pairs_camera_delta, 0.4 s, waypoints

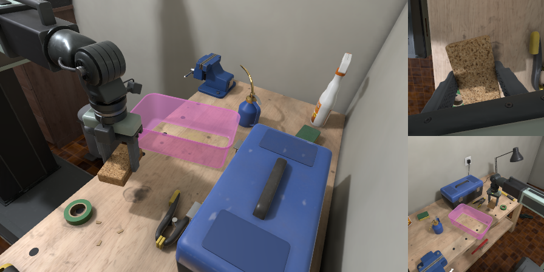R -204 65 598, -8 76 65, 97 21 -12, 61. Camera 564, 8 -76 -65

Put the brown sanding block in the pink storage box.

position x=+2 y=-25 z=-21 rotation rx=+0.0 ry=+0.0 rz=-0.1 grip=-9
